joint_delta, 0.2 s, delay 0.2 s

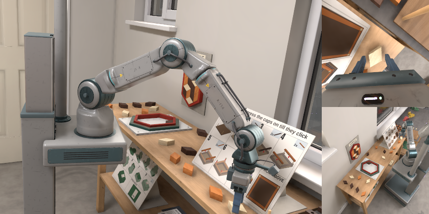R joints 43 54 -9 79 10 48 -16, 471 -453 33, 1 1 -100, -63 -78 -1, 57. Torso joints 482. Base. Camera -51 -1260 585, 28 92 -27, 96 -26 9

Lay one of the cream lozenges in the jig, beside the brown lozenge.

R499493499500499508501472
